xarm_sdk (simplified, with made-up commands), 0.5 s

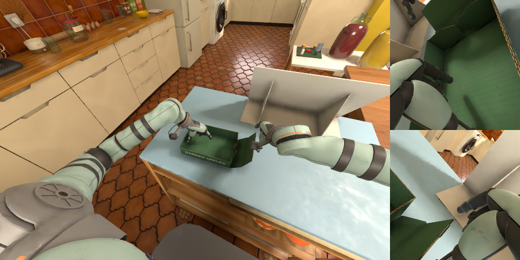R 543 -2 85, 14 15 -98, 94 29 17, 61, tips 13 -11 103, 13 89 104, 5 37 63. L 483 216 33, 1 0 -100, -54 84 0, 60, tips 13 10 103, 13 -89 104, 5 -36 63. Base. Camera 146 38 544, 56 33 -76, 44 -90 -7
right.set_servo_cartesian([543.0, -2.4, 84.9, 169.9, -5.7, 108.1])
right.set_gripper_position(646)
right.move_thumb(12.8, -10.9, 103.1)
right.move_index(13.0, 89.2, 103.7)
right.move_middle(5.3, 36.7, 62.6)
left.set_servo_cartesian([482.8, 216.2, 33.0, -179.9, 0.7, -147.2])
left.set_gripper_position(635)
left.move_thumb(12.8, 10.4, 103.3)
left.move_index(13.1, -88.8, 103.8)
left.move_middle(5.1, -36.2, 62.7)
base.move(0.0, 0.0, 0.0)

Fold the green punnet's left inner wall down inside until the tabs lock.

right.set_servo_cartesian([544.2, -2.0, 82.5, 169.7, -5.7, 108.2])
right.set_gripper_position(641)
right.move_thumb(12.3, -11.3, 102.6)
right.move_index(13.1, 89.2, 103.7)
right.move_middle(5.3, 37.2, 62.3)
left.set_servo_cartesian([480.5, 215.4, 31.7, -181.2, 0.1, -148.8])
left.set_gripper_position(637)
left.move_thumb(12.9, 10.5, 103.5)
left.move_index(13.0, -89.1, 104.3)
base.move(0.0, -0.1, 0.0)
